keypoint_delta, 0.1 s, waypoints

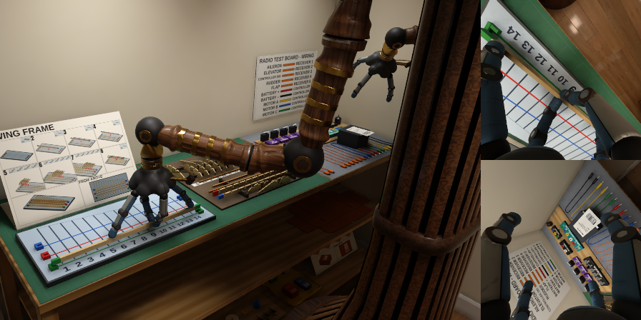R 609 391 1829, -2 77 64, -75 41 -51, 195, tips 0 -110 179, 109 0 179, 0 109 179, -109 0 179. L -223 671 1050, 0 100 0, 67 0 -74, 1, tips 0 10 178, 133 0 167, 0 -10 178, -132 0 168. Base. Camera 1483, 2 40 92, 100 -5 0

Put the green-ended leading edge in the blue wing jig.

R499500500501499500502501499t500500500i500500500m500500500r500500500 L487508520523494471530500464t500470477i493500505m500541464r506500504 B500499500
